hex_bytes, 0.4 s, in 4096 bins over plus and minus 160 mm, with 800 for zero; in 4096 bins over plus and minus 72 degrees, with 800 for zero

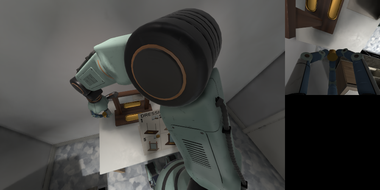R -206 537 277, 0 100 0, 2 0 -100, 22, tips 0 -20 146, 16 9 146, -17 9 146. Base. Camera 758, 0 80 60, 100 0 0

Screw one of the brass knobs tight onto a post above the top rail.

8086095097FF802643F23800800800800800800800800800800800800
